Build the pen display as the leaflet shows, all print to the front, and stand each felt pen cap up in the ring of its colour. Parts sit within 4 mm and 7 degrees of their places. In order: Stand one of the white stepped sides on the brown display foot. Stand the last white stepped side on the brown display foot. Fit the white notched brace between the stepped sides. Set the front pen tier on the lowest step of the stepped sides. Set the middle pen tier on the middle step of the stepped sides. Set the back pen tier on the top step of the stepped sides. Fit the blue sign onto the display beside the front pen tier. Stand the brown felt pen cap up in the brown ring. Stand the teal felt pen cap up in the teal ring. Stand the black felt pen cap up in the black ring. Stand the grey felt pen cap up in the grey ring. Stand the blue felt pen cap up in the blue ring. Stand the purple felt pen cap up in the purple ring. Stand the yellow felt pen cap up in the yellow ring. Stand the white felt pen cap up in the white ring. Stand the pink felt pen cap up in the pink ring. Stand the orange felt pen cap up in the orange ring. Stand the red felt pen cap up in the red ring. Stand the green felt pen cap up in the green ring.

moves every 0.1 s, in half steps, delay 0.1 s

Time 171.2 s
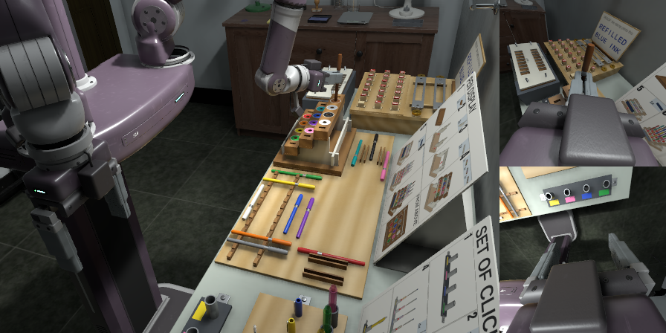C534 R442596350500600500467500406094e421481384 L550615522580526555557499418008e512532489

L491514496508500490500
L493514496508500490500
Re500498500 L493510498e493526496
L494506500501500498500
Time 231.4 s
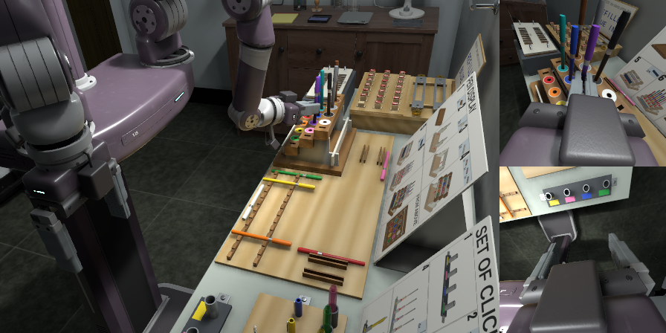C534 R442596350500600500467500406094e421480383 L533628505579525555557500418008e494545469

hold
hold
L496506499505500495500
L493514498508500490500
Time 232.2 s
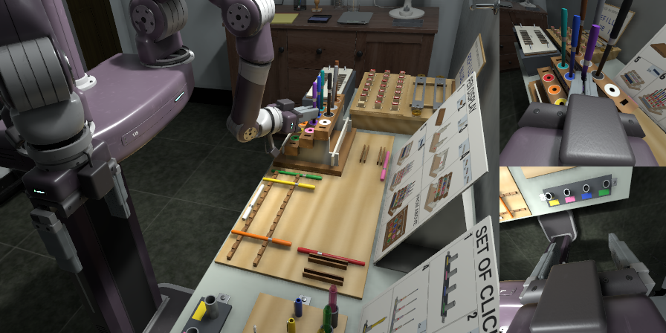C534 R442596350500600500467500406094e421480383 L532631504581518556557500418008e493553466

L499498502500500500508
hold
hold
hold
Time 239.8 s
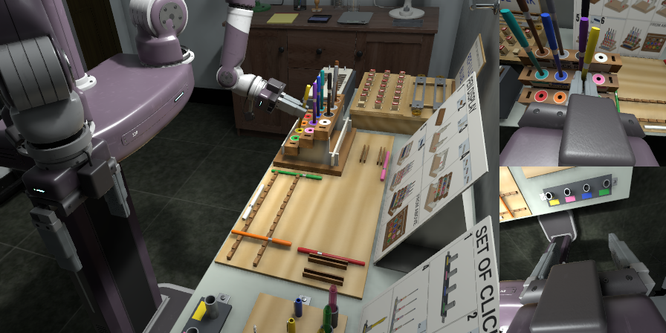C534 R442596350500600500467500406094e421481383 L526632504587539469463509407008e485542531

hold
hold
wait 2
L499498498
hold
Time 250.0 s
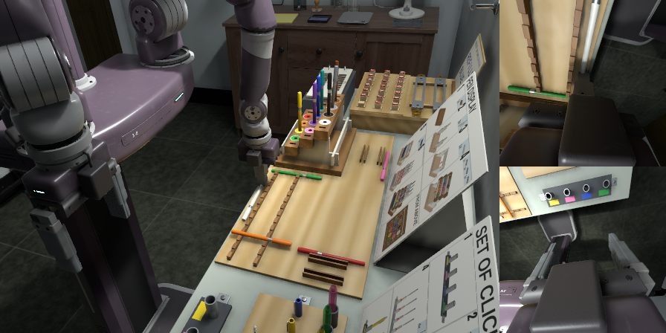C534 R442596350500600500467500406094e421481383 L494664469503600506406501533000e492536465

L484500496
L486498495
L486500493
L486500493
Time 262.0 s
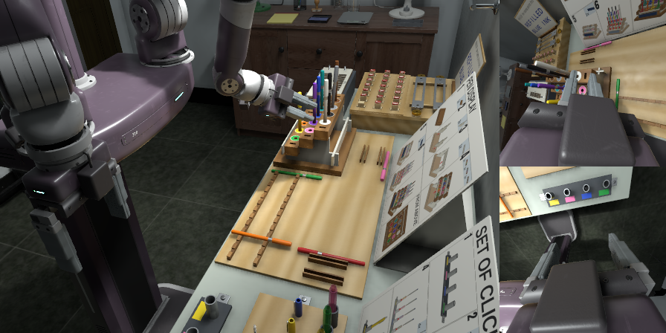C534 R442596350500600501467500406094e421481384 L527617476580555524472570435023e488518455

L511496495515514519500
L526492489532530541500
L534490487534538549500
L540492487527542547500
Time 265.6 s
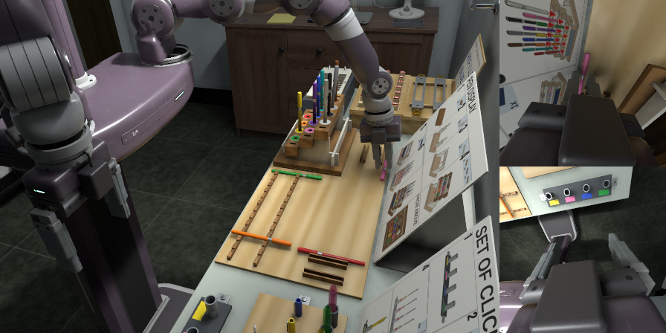C534 R442596350500600500467500406094e420481384 L575660475517598492408518534018e521549483

L498512501499500498500
L498510501
L498508501
L498504501
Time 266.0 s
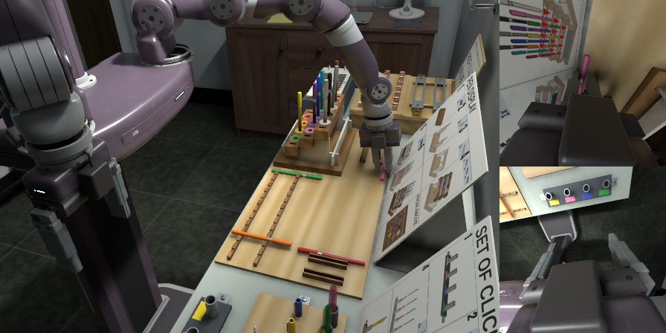C534 R442596350500600500467500406094e420481384 L575663475517598492408519534018e521552483

hold
L498502501500500500482
hold
hold
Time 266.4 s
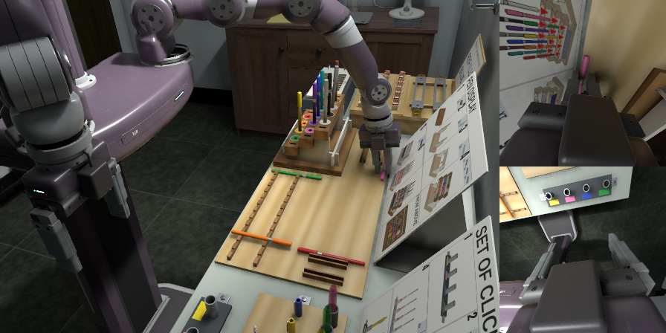C534 R442596350500600500467500406094e420481384 L575663475517598492408519534018e521552483

hold
hold
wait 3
L498468501
L495434497
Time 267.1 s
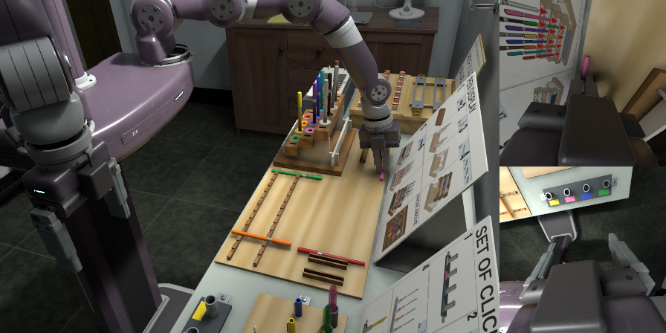C534 R442596350500600500467500406094e420481384 L574663475517598492408519534010e521552483

L485406490
L468394480
L451394471504494501500
L439402466506488498500
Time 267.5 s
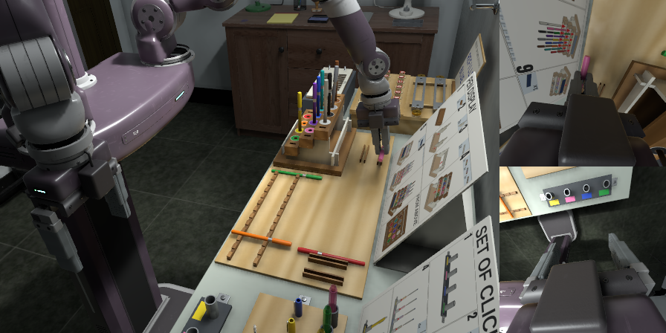C534 R442596350499600500467500406094e420481384 L571644473518598492408520534010e518535482

L431410464497476488500
L431416464486468479500
L446438475484470479500
L463460485486476485500
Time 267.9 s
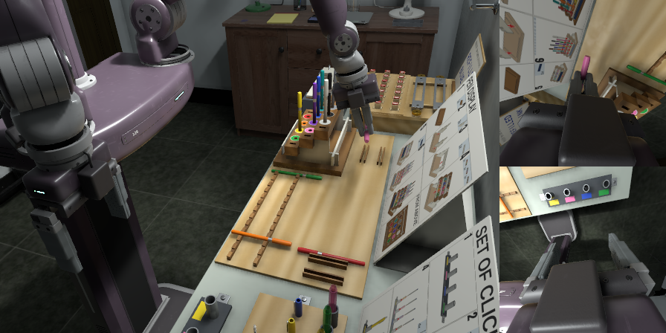C534 R442596350499600500467500406094e420481384 L557626465530595493406531516010e507512476

L473474491487482489500
L475478492487484489500
L473476493485484490500
Re500502500 L469474492484480488500e372534525
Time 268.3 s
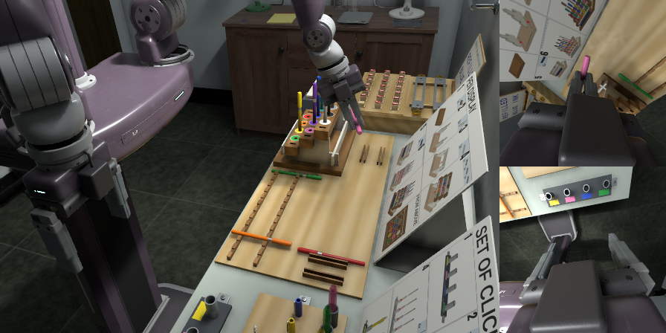C534 R442596350499600500467500406094e421481384 L552620463540591489408540499010e500505475

L454464491481466482500e351528525
Re500498500 L426456495475450476500e305538530
L405460502472436470500e324522523
Re503500495 L404464513472432470500e374498510
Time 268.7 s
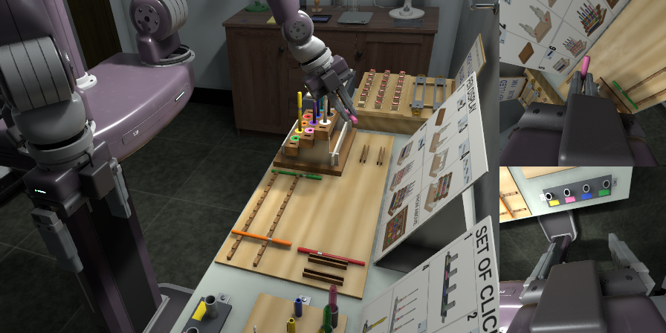C534 R442596350499600500467500406094e421481384 L545612461553584489417550475010e482505478

Re501502498 L422472527474438474500e439478495
Re500504500 L442480532473444476500e476478486
Re499502502 L452486539465442470500e489490482
Re499502502 L457490550460438465500e505506472
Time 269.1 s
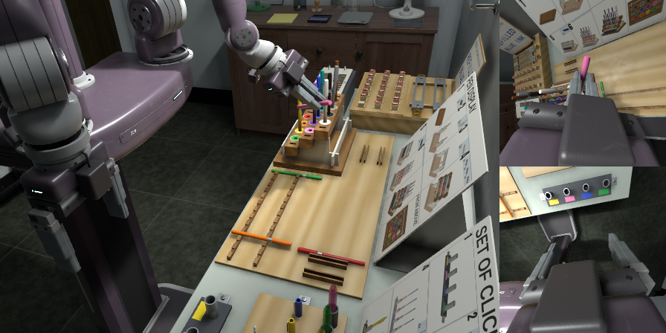C534 R441596350500600500467500406094e421481383 L529606465572569502450554433010e463503478

Re499504502 L465496563456432460500e528522456
Re499504502 L475502571454428458500e548538440
L488510573456426458500e552554437
Re499500498 L502516572460426457500e539564452
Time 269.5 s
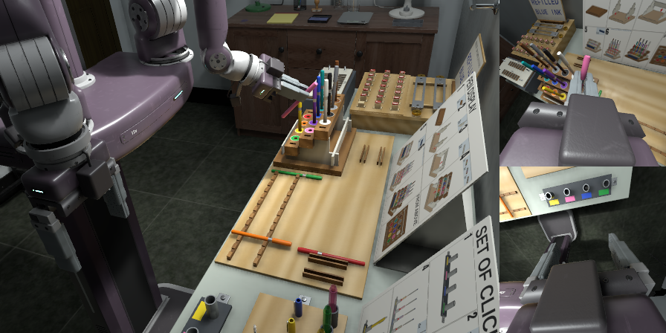C534 R441596350500600500467500406094e420481384 L523605478584550522505534406010e468507470

L511518567465428453500
L516518562469436454500
L523520550482460470500
L531522539
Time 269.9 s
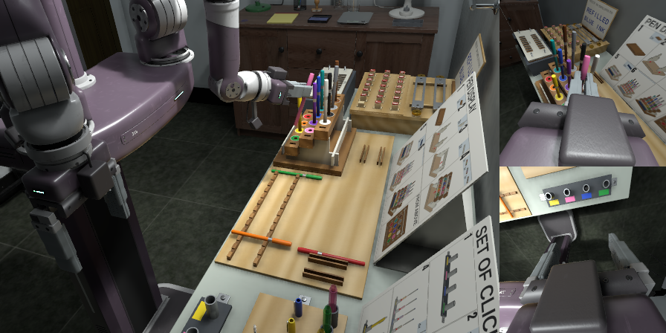C534 R442596350500600500467500406094e420481384 L526609491579532552554502416010e475521463

L534522535
L532520529
L521512515
hold
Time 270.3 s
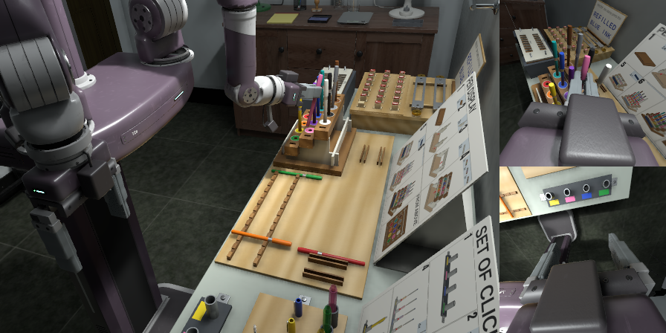C534 R442596350500600500467500406094e420481384 L533613498578531554557500418010e482526467

hold
hold
L499500502
hold
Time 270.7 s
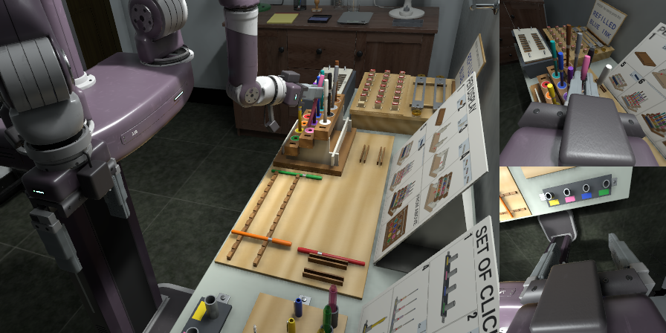C534 R442596350500600500467500406094e420481384 L534613498578531554557500418010e483527468

hold
hold
L499508502499498498500
L501516502
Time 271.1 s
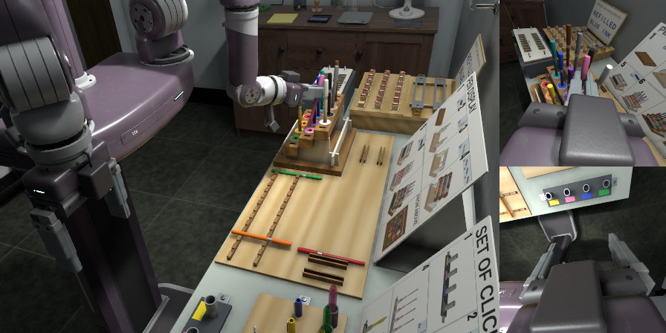C534 R442596350500600500467500406094e420481384 L534614498578531554557500418010e483527468

L501514502
L501508502
L496504501503500495500
L491502496507500488500
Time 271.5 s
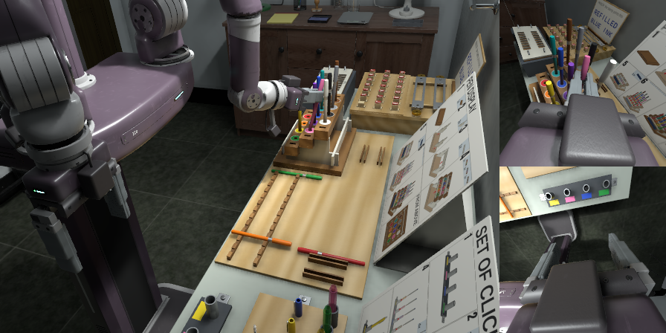C534 R442596350500600500467500406094e420481384 L534616498578530555557499418010e485530467

L483500490513500480500
L480498487516500475500
L481500491515500478500e502554468
Re499502502 L486504493510500485500e506540476
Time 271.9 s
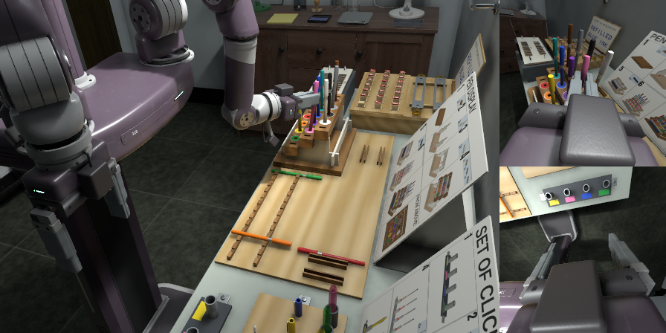C534 R442596350500600500467500406094e420481384 L531617496581513557557499418010e484539462

hold
hold
hold
hold
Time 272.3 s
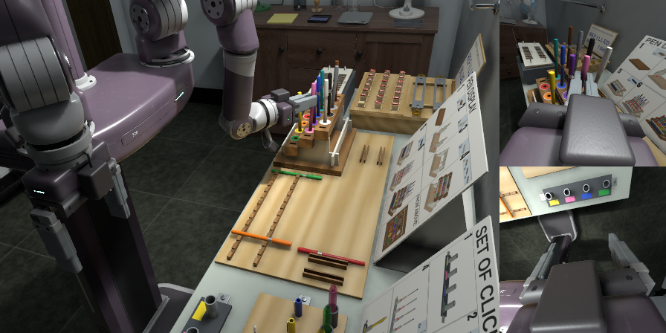C534 R442596350500600500467500406094e420482384 L530617495582508557557499418010e484544459

hold
L499500502
hold
hold
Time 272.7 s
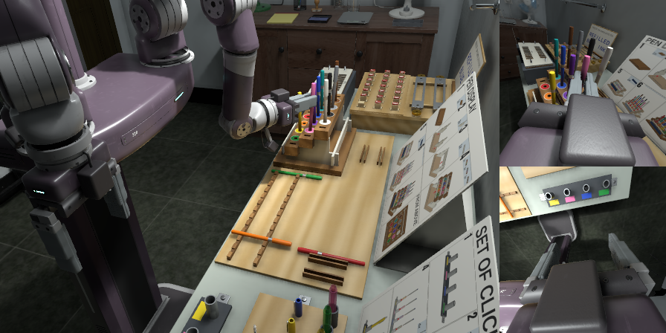C534 R442596350500600500467500406094e420482384 L530617495582508557557499418010e484544459

hold
hold
L496506499505500495500
L491514496508500490500
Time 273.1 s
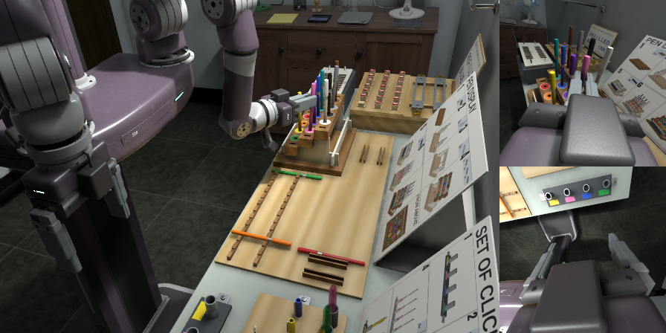C534 R442596350500600500467500406094e420482384 L530617495582507557557499418010e484545459

L490516494506502490500
L493512498502502493500
L496506501501500498500
L497502503500500500513
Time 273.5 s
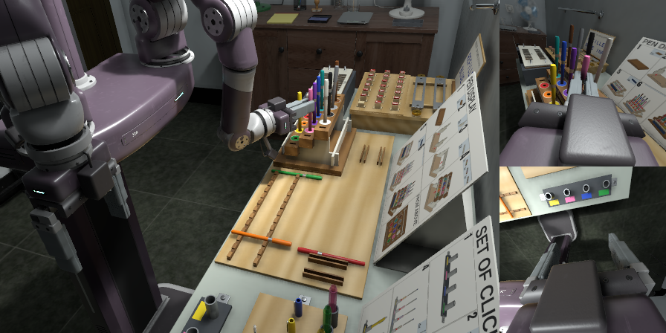C534 R442596350500600500467500406094e420482384 L528620494582500557557499418010e484552457

L498500501500500500500
hold
hold
hold
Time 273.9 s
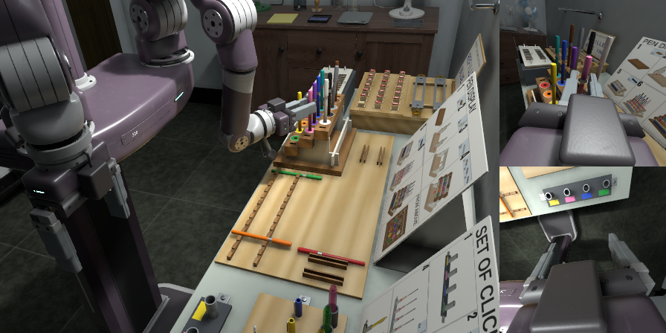C534 R442596350500600500467500406094e420482384 L528621494582500557557499418023e484553457

L499498502
hold
hold
hold
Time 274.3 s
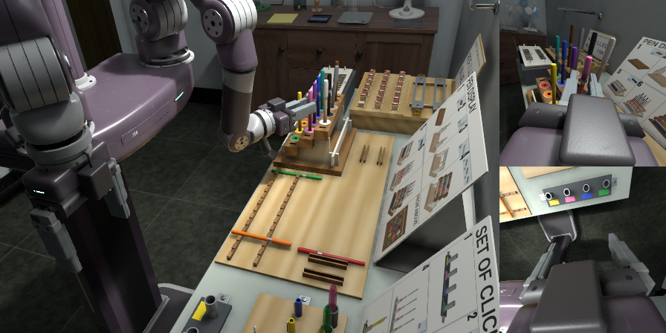C534 R442596350500600500467500406094e420482384 L528621494582500557557499418023e484553457

hold
hold
hold
hold
